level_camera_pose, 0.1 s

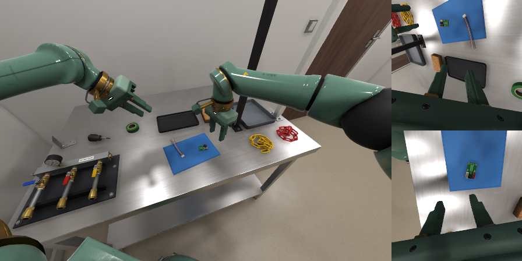R 82 360 350, 0 100 -1, -55 1 83, 45. L -179 268 370, 54 80 26, -84 53 10, 32. Camera 1282, 0 70 71, 100 0 0
R520590338500600499445501583045 L455567343554580526416553510032

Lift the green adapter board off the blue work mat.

R515601342500600499464501593045 L462573346566566537427568509032
